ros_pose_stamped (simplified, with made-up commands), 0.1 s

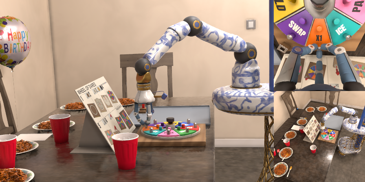R 532 341 833, 0 1 -100, 49 87 0, 11, tips 0 -14 146, 11 6 146, -11 6 146. Base. Camera 257 2269 1292, 16 -97 -16, -99 -15 -5
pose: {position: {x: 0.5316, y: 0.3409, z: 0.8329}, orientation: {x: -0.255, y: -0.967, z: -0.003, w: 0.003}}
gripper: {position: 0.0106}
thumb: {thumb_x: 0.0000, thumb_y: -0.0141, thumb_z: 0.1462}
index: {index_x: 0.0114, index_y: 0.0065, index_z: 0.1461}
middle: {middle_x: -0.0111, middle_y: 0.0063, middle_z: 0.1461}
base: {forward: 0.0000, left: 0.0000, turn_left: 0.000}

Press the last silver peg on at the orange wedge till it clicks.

pose: {position: {x: 0.5314, y: 0.3411, z: 0.8313}, orientation: {x: -0.255, y: -0.967, z: -0.003, w: 0.004}}
gripper: {position: 0.0000}
thumb: {thumb_x: 0.0000, thumb_y: -0.0062, thumb_z: 0.1429}
index: {index_x: 0.0029, index_y: 0.0010, index_z: 0.1421}
middle: {middle_x: -0.0030, middle_y: 0.0013, middle_z: 0.1421}
base: {forward: 0.0000, left: 0.0002, turn_left: 0.000}
